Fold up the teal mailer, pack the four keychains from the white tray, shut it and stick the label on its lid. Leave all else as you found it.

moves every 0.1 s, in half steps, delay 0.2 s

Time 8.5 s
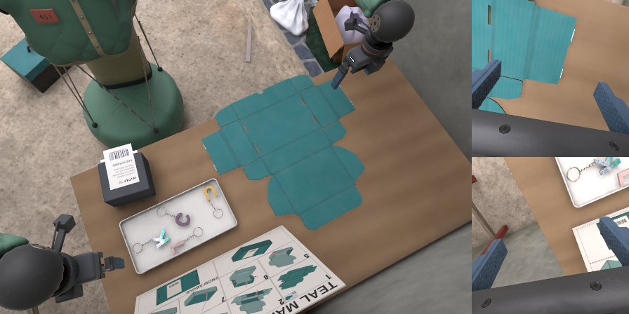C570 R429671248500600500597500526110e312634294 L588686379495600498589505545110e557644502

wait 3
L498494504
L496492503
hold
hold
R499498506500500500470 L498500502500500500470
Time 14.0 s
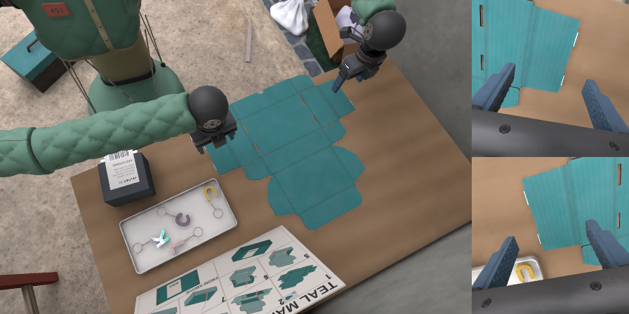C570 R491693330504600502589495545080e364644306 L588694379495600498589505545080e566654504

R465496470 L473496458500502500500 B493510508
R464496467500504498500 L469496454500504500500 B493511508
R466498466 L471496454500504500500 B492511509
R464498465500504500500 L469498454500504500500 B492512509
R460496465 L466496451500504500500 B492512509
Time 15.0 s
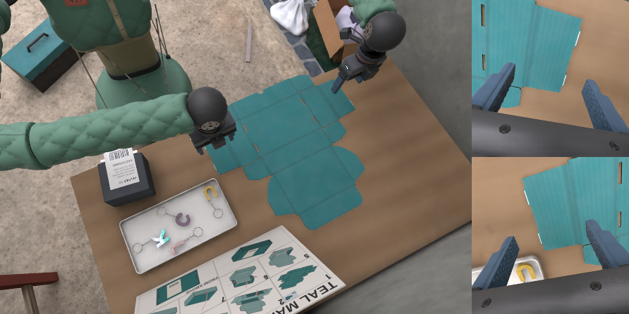C570 R491693329505600503589494545080e362644310 L588693379495600498589505545080e578668502

R455498456500504500500 L463496441500506500500 B490514510
R455496458498504500500 L463496443 B491514510
R455496458498504500500 L463496443500504498500 B490514511
R455498456500506500500 L463496441498504498500 B490514511
R453496456 L459496441498504500500 B490515511
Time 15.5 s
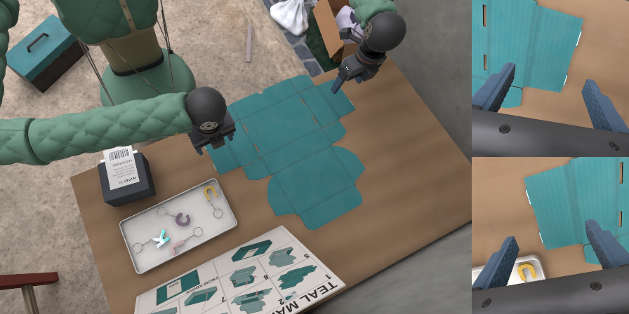C570 R490693329505600502589495545080e362645314 L587693378495600498589505545080e583674500

R455496456500504500500 L461496441500504500500 B490514511
R453498456500506500500 L461496439500506500500 B490514511
R451496456e462500495 L459496439500506500500 B490515511
R453496454500504500500e466500496 L461496441500504500500e493512427 B490515511
R455496456500504500500 L463496443500504500500 B490514511
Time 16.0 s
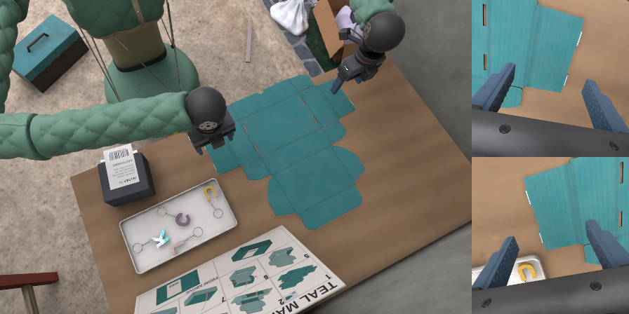C570 R490693329505600503589494545080e361646319 L587693378495600497589505545080e587679499

R453496456500506500500 L461494441498504500500 B490515511
R453498456 L459498439498504500500 B490515511
R455496458500504500500 L463496441500506500500 B490514511
R455496456500504500500 L463496443 B490514511
R455496456500504500500e468502498 L461496441500504498500 B490514511
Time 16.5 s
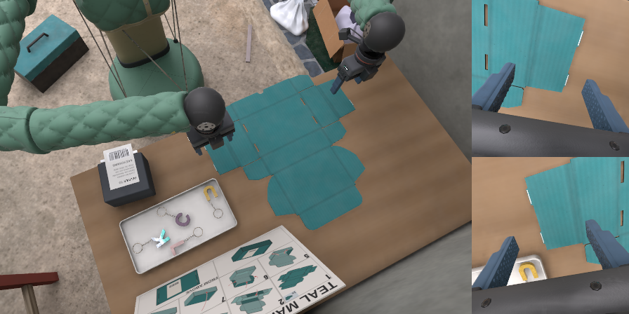C570 R490693329505600503589494545080e361647325 L587693378495600497589506545080e590681498

R455498458500504500500 L463498443498504500500 B490514511
R457496460498504500500 L464496447498504500500 B491513510
R457498458498506500500 L464494445500504500500 B491513510
R457496458 L465496443500504500500 B491513510
R460496463500504500500 L466498447500504500500e484500438 B491513510
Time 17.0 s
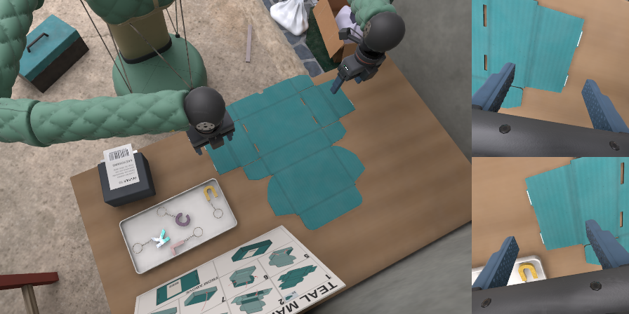C570 R490693329505600502589494545080e360647331 L587693378495600497589505545080e591683497

R460496463500504500500 L466496449500504500500 B492513510
R462498465500504500500 L467494454498504498500 B492512509
R462498463500504500500 L468498452500504498500 B492512509
R462498465500504500500e482504500 L468498452500504500500 B492511509
R466496468e484502500 L469496454 B492511508
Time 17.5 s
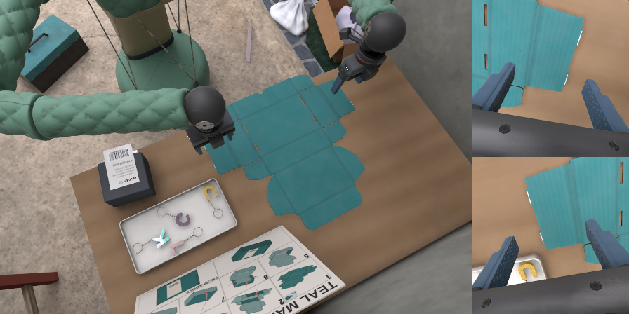C570 R490693329505600502589494545080e361648336 L587693378496600497589505545080e591682498

R466496468500504500500e484504500 L473496458500502500500 B493510508
R467496470 L471494460500504500500 B493510508
R469498470500502500500 L474496463 B494510507
R471498472500502500500 L476496465498504500500 B494509506
R473496474500504500500 L476496465 B494508506
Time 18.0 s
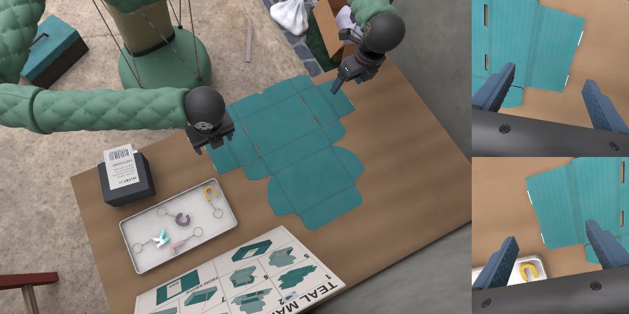C570 R490693329505600503589494545080e361648341 L587693378495600498589505545080e591682498

R474496479 L480496469500502498500 B494508506
R474496479500502500500 L479496471 B495508506
R478498481500502500500 L481496473500502500500 B496507505
R482498484 L485498476 B496506505
R482498484498502500500 L485498476500502500500 B496505504
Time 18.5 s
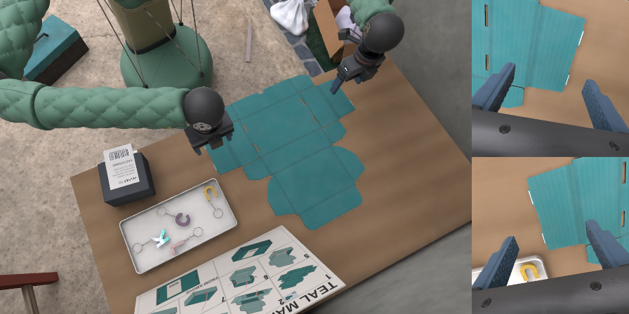C570 R489693329505600503589494545080e361649345 L587693378496600498589505545080e590682498

R484496486 L486496482e489492474 B497504503
R485496488500502500500 L486496484498502500500e491492477 B497504503
R489498491 L490496487e489502476 B497504503
R491498493 L493498491 B498503502
R493496495 L495498493 B499503502
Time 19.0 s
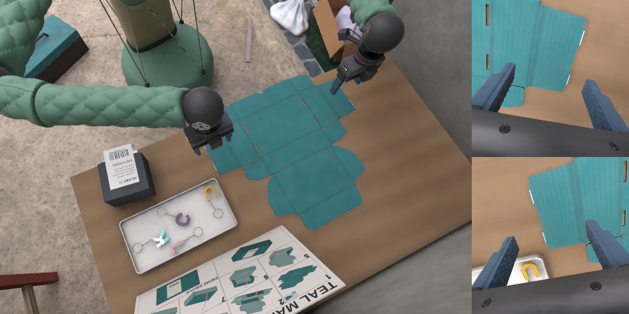C570 R489693329505600503589494545080e362649348 L586693377495600497589505545080e589680499

R495496495 L495498493 B499502502
L496496498500502500500
R496496501
L498496502
hold
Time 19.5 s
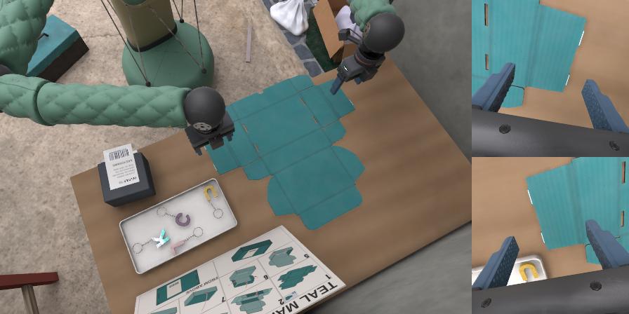C570 R489693329505600502589494545080e362649348 L587693378495600497590505544080e589680498

hold
hold
R505528505 L501528506e503494504
R511558505 L501558508500498500500e510488515
R515574508500498500500 L505570509e510490517
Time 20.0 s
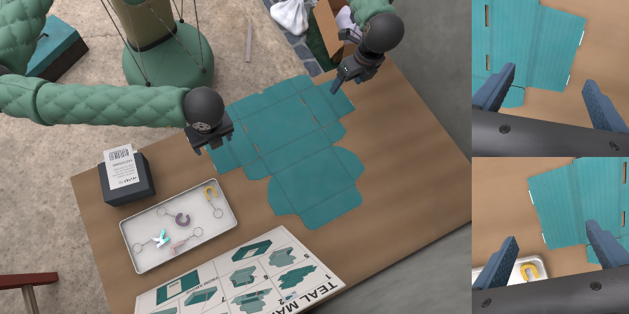C570 R490697329505600502589495545080e362650348 L587698378496600498589505544080e590679500

R517568508 L501566506500498500500
R515550508 L498548504
R513526508 L488528497
R513508510 L485508494
R517502512 L479502491
